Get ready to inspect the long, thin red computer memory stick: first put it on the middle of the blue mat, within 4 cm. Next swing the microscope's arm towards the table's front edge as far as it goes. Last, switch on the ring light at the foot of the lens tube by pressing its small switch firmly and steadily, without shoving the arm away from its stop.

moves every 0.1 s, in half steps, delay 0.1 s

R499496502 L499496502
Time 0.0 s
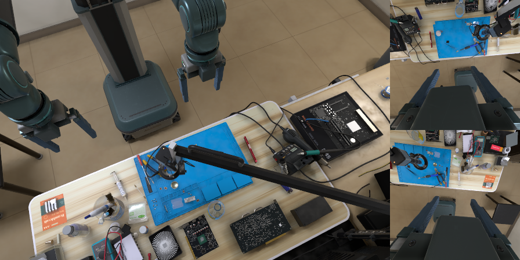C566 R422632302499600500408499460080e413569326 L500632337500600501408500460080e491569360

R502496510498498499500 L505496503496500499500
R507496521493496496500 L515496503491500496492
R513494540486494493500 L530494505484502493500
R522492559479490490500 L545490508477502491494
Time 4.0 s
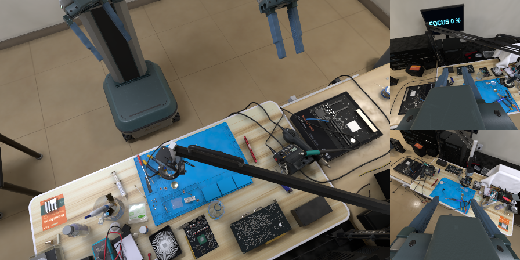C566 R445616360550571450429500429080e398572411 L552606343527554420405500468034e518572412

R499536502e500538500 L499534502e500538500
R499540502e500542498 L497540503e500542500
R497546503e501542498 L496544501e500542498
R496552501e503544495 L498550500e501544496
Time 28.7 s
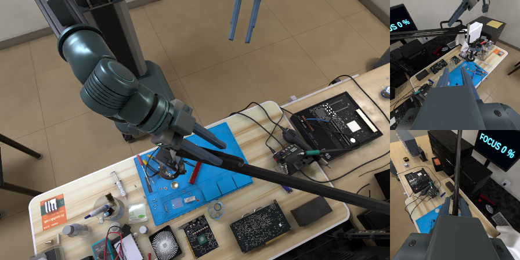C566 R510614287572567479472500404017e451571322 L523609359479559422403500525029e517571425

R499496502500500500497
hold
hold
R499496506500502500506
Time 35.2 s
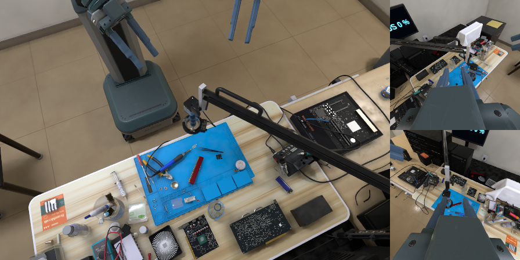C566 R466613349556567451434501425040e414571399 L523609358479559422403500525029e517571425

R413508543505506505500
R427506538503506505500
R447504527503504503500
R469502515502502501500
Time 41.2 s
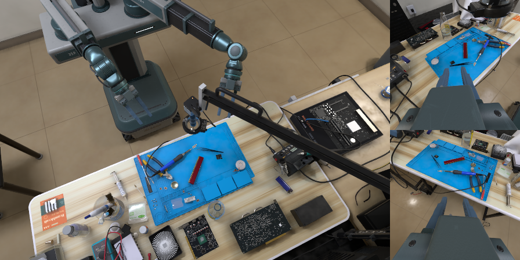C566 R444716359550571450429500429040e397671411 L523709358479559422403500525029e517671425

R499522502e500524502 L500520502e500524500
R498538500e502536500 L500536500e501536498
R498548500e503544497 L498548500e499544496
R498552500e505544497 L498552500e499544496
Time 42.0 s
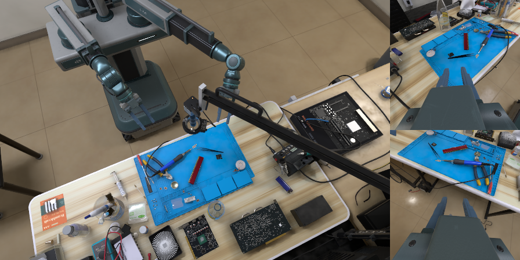C566 R444732359549572451429500429040e398686410 L523724359480560423403500525029e517686425

R498544500e500542502 L499544502e500542500
R499536502e497544505 L499534502e501544504
R499520502e497528505 L500518500e501528504
hold
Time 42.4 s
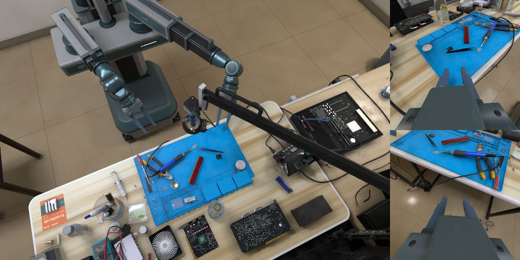C566 R444741359550571450429500429040e397696410 L523734359480559422403500525029e517696425

hold
L499496502
hold
hold
L496488493494502501503
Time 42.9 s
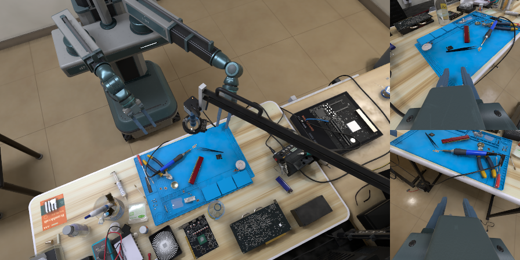C566 R444742360550571450429500429040e397697411 L523735359479559422403500525029e517697425

L495478481488504503492
L494464466482508504500
L493450452475512508486
L494438446472514511500
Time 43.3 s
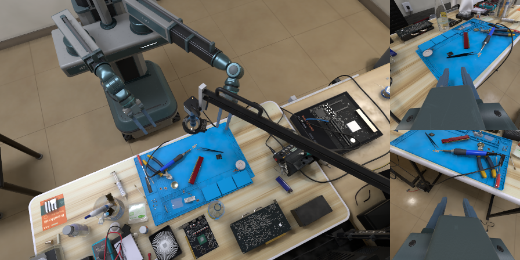C566 R444742359550571450429500429040e397697411 L522730354476552418404500528029e519697423

L493434444470514511477
L491430443470514511500
L489428443470514513500
L492426446470514513500
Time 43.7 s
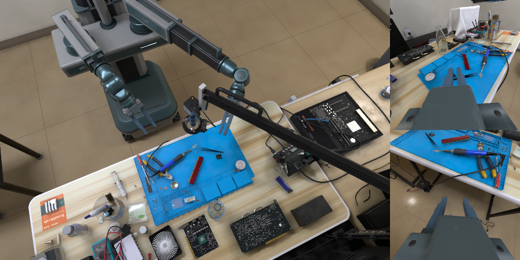C566 R444742359550571450429500429040e397697411 L521717341463531412408500539008e526697414

L490426449471514515492
L482426457471512515500
L472428469471508515500
L465430481473504515500
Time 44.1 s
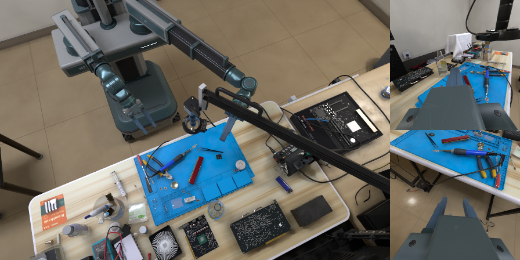C566 R444742359550571450429500429040e397697411 L519703330452507413412500548000e531697403

L465438490476502514500
L470452495482500510500
L479468499489500507500
L490482500495500503500
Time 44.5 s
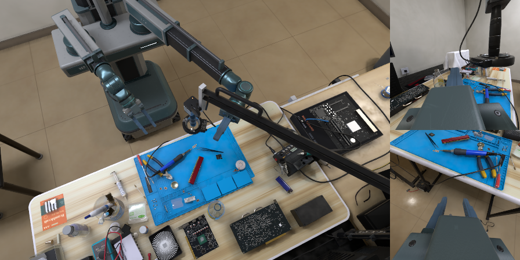C566 R444742360550571450429500429040e397697411 L512690327451488414413500550000e526697400

hold
hold
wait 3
L497496503
hold
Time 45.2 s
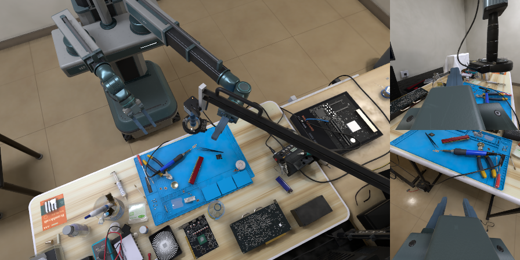C566 R444742360550571450429500429040e397697411 L511689326451485414413500550000e525697400

L497494503498500500500
hold
L498496500500500500500
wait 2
L497496503
L493494504498500500500
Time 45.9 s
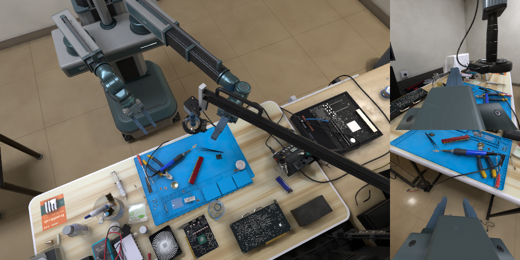C566 R444742359550571450429500429040e397697411 L510688327451485414413500550000e525697400

L490492502
L488494501
L488494501498500500500
L488492503
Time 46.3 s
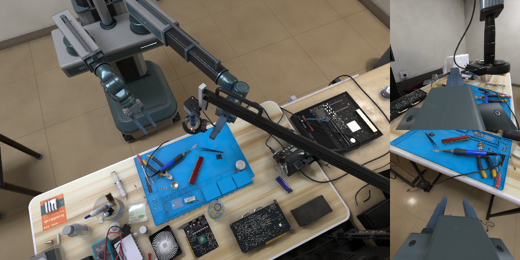C566 R444742359550571450429500429040e397697411 L508688327451484414413500550000e523697400

L489492505498500500500
L491492504
L491494504
L492496508
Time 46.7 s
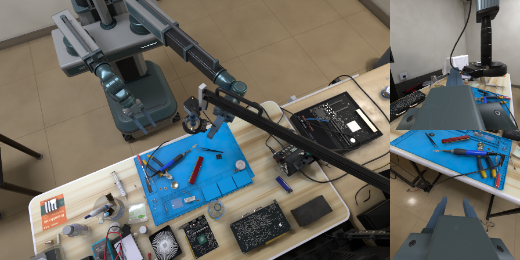C566 R444742359550571450429500429040e397697411 L506687327451483415413500550000e521697400

L494496510500500500500
L498496509
L500496508
L500496510
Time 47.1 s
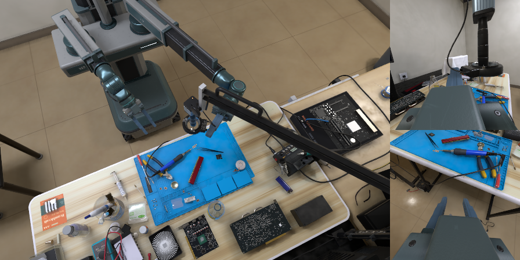C566 R444742359550571450429500429040e397697411 L506687329451483415413500550000e520697402

L498496511
L498496509
L498496509
L498496509
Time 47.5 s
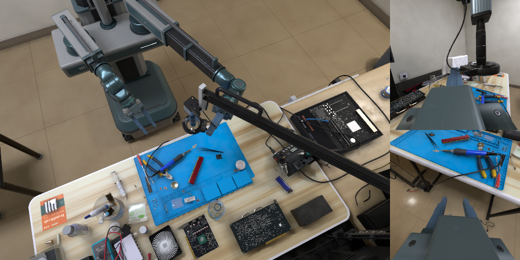C566 R444742359550571450429500429040e397697411 L506687330451482415413500550000e520697403

L498496509
L498496509
L498496500
hold
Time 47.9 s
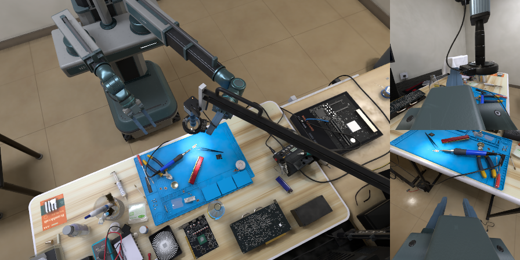C566 R444742359550571450429500429040e397697411 L506687331451482414413500549000e520697404

hold
hold
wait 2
L504500501502500500500
L515508501505500497514
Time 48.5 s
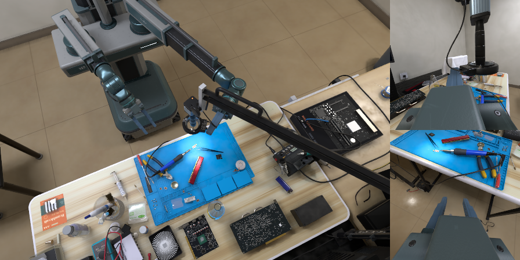C566 R444742360550571450429500429040e397697411 L506687331451482415413500550000e520697404

L530526503513500493507
L542544511520500489511
L546560520525498486500
L544568529529496483526
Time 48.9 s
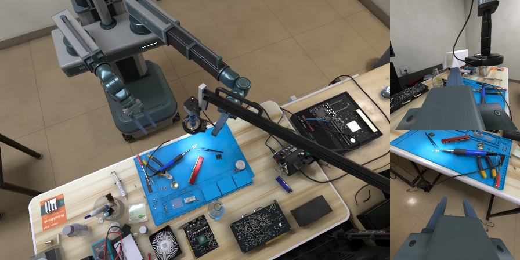C566 R444742359550571450429500429040e397697411 L512693332451492413413499550000e526697405

L534572539529494483500
L523572548531492483521
L517570554531488485500
L511568557529486485519
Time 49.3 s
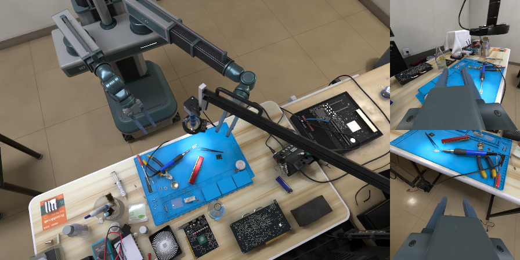C566 R444742359550571450429500429040e397697411 L520709340455517412411499546040e530697412

L512566559529486485500
L512564559532486486518
L511562555530488489500
L510554551528488489507
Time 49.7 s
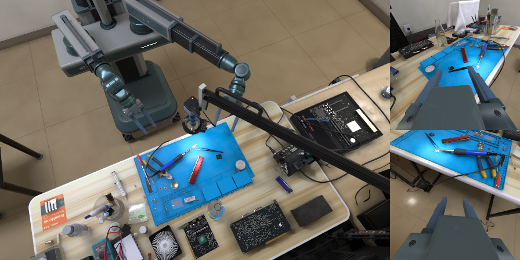C566 R444742360550571450429500429040e397697411 L523724352467541415407500536073e525697423

L509540539521490493500
L504524528515494494500
L501512514
hold
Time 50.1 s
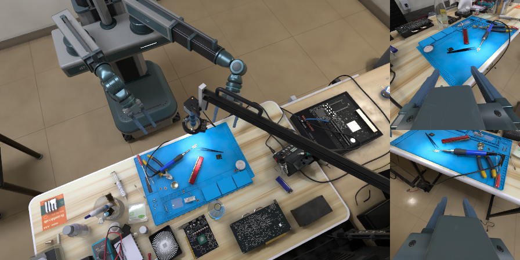C566 R444742360550571450429500429040e397697411 L525733361476556421404500529080e521697427

hold
hold
hold
hold
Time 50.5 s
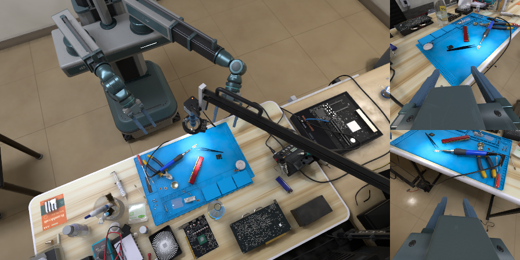C566 R444742360550571450429500429040e397697411 L525734361476557422404500529080e521697428

hold
hold
hold
hold
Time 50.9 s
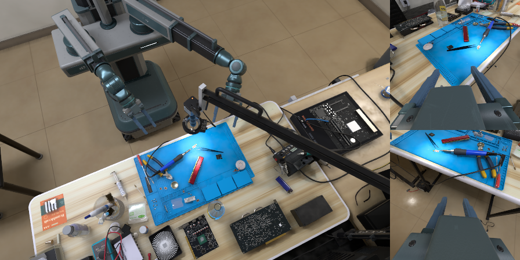C566 R444742360550571450429500429040e397697411 L525734361476557422404500529080e521697427

done
